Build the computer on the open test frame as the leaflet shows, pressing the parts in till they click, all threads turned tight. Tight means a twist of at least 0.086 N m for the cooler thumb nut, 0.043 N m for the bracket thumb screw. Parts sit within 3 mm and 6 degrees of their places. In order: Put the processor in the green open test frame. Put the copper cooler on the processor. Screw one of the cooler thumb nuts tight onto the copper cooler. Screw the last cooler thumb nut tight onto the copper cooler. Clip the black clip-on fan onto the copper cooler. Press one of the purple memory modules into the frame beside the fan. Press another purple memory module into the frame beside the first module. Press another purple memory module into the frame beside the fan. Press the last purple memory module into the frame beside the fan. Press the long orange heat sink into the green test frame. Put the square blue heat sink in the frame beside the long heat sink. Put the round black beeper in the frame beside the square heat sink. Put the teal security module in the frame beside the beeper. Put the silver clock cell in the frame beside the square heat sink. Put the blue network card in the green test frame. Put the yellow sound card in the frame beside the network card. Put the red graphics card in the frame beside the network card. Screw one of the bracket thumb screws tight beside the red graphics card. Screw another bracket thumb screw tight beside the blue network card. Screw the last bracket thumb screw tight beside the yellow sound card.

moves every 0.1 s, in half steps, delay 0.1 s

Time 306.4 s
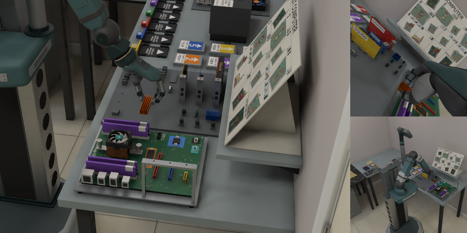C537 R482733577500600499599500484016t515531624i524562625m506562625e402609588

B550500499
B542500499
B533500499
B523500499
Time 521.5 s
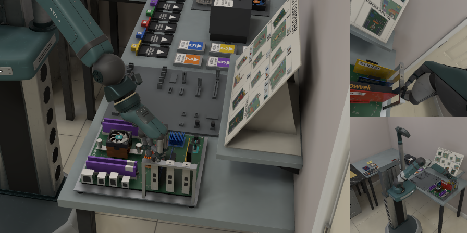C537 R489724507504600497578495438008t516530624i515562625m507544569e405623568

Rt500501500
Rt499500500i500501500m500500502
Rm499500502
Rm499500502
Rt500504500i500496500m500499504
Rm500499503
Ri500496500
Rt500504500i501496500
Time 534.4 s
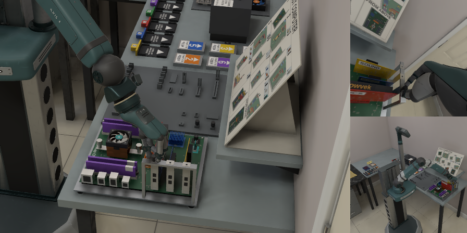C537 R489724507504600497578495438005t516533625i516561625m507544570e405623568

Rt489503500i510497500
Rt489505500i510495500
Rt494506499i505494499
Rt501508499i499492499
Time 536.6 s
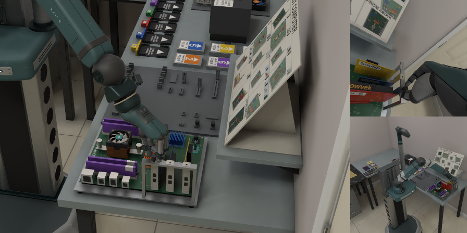C537 R489724507504600497578495438008t516531625i515563625m507544570e405623568

Ri500499500
Ri500501500m500500502
Rm499500502
Ri500501500m499500502
R501490502m499500502
R501470508m500500502
R504454526500496500500
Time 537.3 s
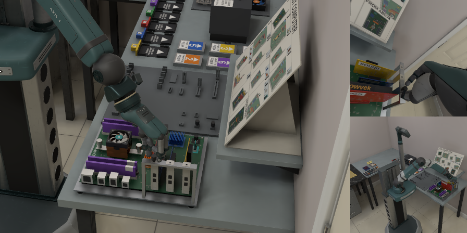C537 R489723507504600497578495438008t516531625i516563625m506544573e405622568

R513450555500490500500m500500501
R523466579500486500500
R533498592500484500500
R538524593500484500500
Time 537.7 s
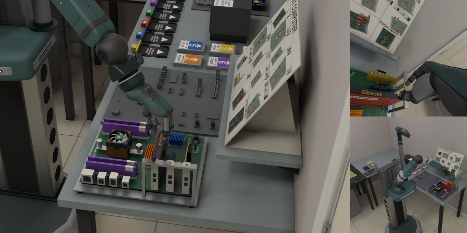C537 R492715519504600497582495444008t516531625i516563625m506544574e402616575

R540538594500484500500
R540542594499482498500
R540544594499482498500
R540542594500482500500
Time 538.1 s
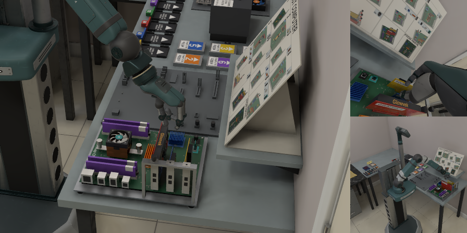C537 R501724540505600497590494456008t516531625i516563625m506544574e409618582

R540542594502484499500
R540542594499484498500
R538544595499482498500
R540542594499482498500
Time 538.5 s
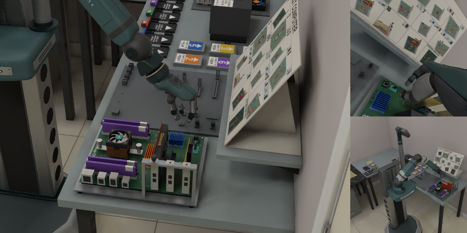C537 R508731557506600498594494466008t516531625i516563625m506544574e414622586

R540542594500484500500
R539540588500484500500
R531534578499486498500
R526526563501490497500
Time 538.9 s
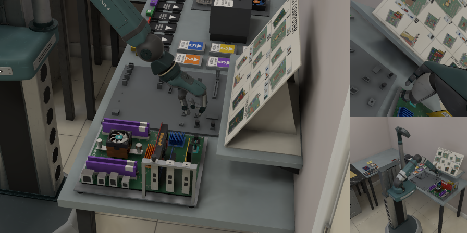C537 R516740575506600498597494477008t516531625i516563625m506544574e421628592

R516520545502494499500
R511512528500496500500
R504506513
hold
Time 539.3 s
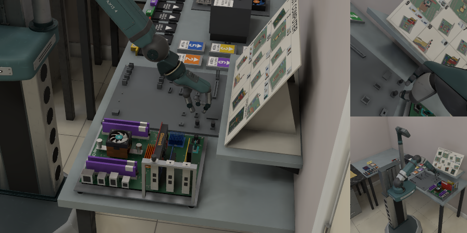C537 R519744583506600499598494482008t516531625i516563625m506544574e424632596

R501498502499500498500
hold
hold
R498516501t499498500i499502500
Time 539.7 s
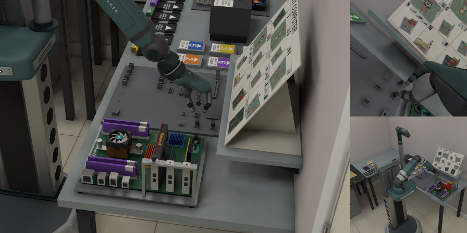C537 R520744583507600499598493482008t516531625i516563625m506544574e424632596

R498532501
R498544501
R500544500i500501500
R500534500500500500500
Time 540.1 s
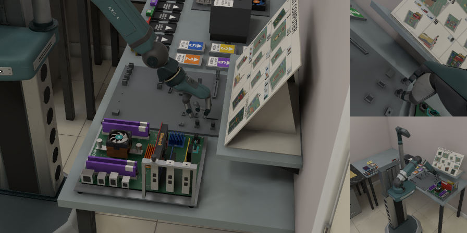C537 R519750583507600499598493482011t515529625i515565625m506544574e426635596

R500524500
R498514501
hold
hold
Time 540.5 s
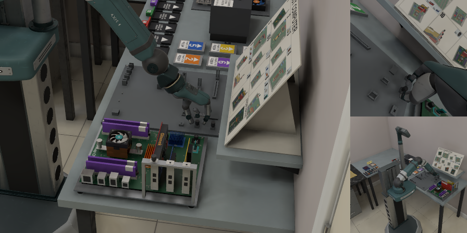C537 R519755583507600499598493482011t515529625i515565625m506544574e428639596

hold
R499498498t500506500i500495500
hold
Rt500506500i500495500
Rt500506500i501495500
Rt500501500i501495500
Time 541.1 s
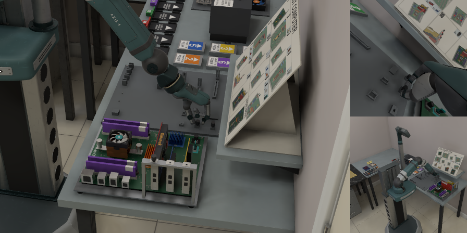C537 R519755583507600499598493482003t515534625i515561626m506544574e428639596

Rt501504498i501496498
Rt501509497i501493497m500499498
Rt501512496i501492497m500500497
Rm500500497
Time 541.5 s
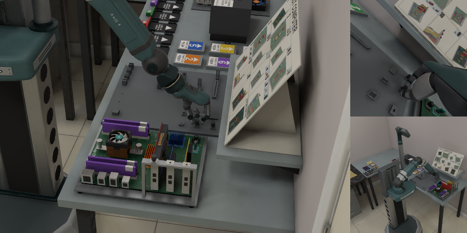C537 R519755583507600499598493482001t515535625i516559625m506544574e428639596

Rm500500497
Ri501491497m500500497
Rm500500497
hold
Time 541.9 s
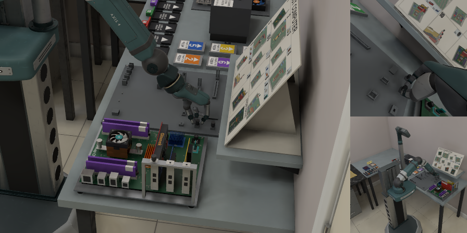C537 R519755583507600499598493482000t515536624i516559625m506544569e428639596

Rm500500497
hold
R498488494
R498468486500502500500m500500497
R492448467500506500500
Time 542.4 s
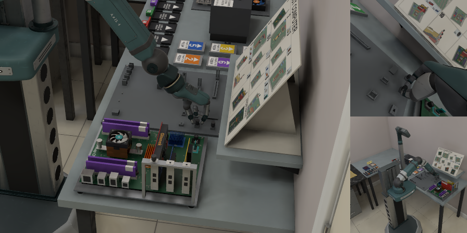C537 R519754583507600499598493482000t515536624i516559625m506544566e428638596

R484436442500510500500
R478428423500514500500
R475426416500514500500
R477428415500514500500
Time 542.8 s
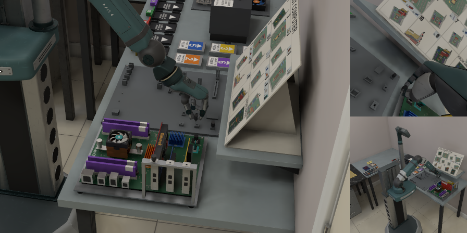C537 R517742572507600498597493476000t515536624i516559625m506544564e422630592

R477432415500514500500
R476434411500516500500
R473440408500516500500
R473448402500516500500
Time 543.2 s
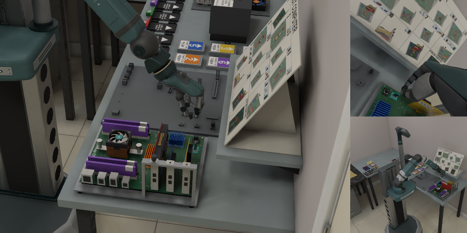C537 R511726553507600497593492464000t515536624i516559625m506544564e413621585

R472458398500516500500
R471468396500518500500
R470478392499518498500
R469488390497518499500
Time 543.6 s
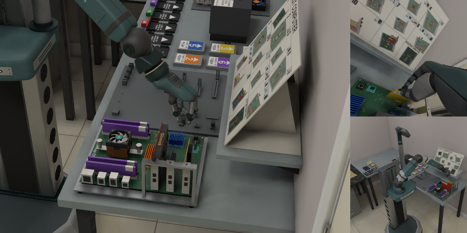C537 R507718535507600497589492454000t515536624i516559625m506544564e410620580

R469496390498516501500t502510497i502490497m500501499
R470500398500516500500
R474506412499514498500
R481516439499510498500
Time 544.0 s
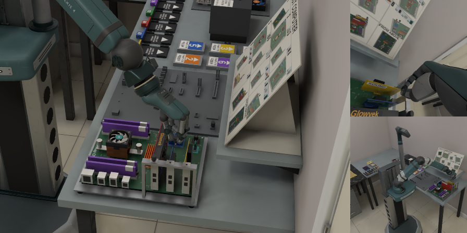C537 R500717511507600496581492443001t516536624i516559625m506545563e408624570

R490524469
R497522490
R499512498
hold
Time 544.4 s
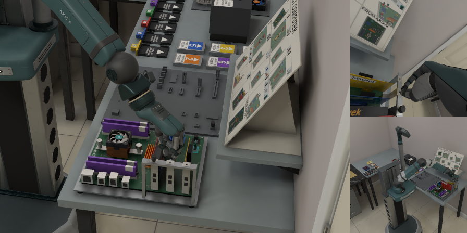C537 R499721505507600495580491440001t516536624i516559625m506545563e408627568

hold
hold
R498502501
R498506501
R498506501
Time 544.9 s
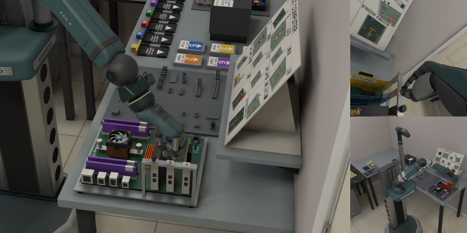C537 R498722505507600495580491440001t516536624i516559625m506545563e408627568

R501506502
R501504502
R500504500
R498504501
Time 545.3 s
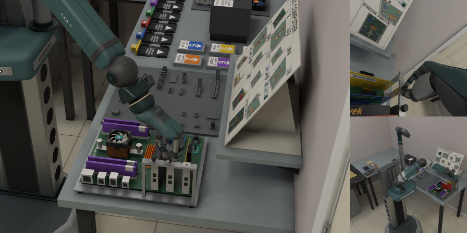C537 R499723505507600495580491440001t515536624i516559625m506545563e409627568

R500504500
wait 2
Rt501505498i501495498m500500501
Rt500496500i500504500m500500502
Rt498496500i501505500m500500503
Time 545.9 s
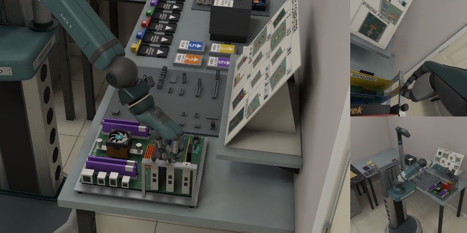C537 R498724505507600495580491440002t515535624i516559625m506545563e409628567

Rt495498500i505503500
Rt491501500i509499500m500500502
Rt490505500i510495500m500500502
Rt493506500i506494500
